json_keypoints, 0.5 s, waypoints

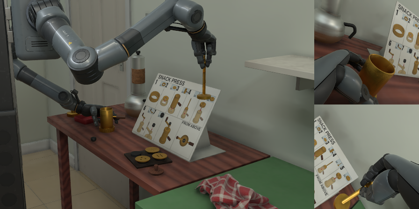R 577 -393 377, 17 5 -98, 71 68 15, 1, tips 17 37 123, 24 54 124, 6 53 124, -14 42 56. L 321 96 42, 30 -83 -47, -94 -34 0, 90, tips 17 6 124, 28 -100 125, 6 -100 125, -13 -41 66. Base. Camera -4 -1684 616, 29 92 -27, 95 -30 0
{"right": {"points": [557.0, -398.6, 495.1, 569.5, -399.8, 375.3, 584.3, -385.7, 378.5], "thumb": [17.0, 36.5, 123.1], "index": [24.2, 54.4, 123.9], "middle": [5.6, 53.0, 124.3], "ring": [-13.5, 42.5, 56.5]}, "left": {"points": [285.2, 196.0, 98.4, 269.3, 77.8, 41.9, 372.9, 115.2, 41.7], "thumb": [16.6, 6.4, 123.8], "index": [28.5, -100.3, 125.0], "middle": [5.6, -100.1, 124.6], "ring": [-13.1, -40.6, 66.5]}, "base": [0.0, 0.0, 0.000]}

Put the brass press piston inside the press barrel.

{"right": {"points": [495.2, -242.5, 416.5, 504.4, -238.6, 296.5, 512.6, -220.6, 299.4], "thumb": [18.1, 50.5, 118.2], "index": [23.7, 48.2, 121.7], "middle": [5.6, 46.0, 120.7], "ring": [-13.4, 42.5, 56.4]}, "left": {"points": [285.2, 196.4, 98.3, 269.5, 78.2, 41.8, 372.8, 115.6, 41.7], "thumb": [16.7, 6.5, 124.0], "index": [28.9, -100.1, 125.1], "middle": [5.6, -99.9, 124.6], "ring": [-13.3, -40.5, 66.6]}}
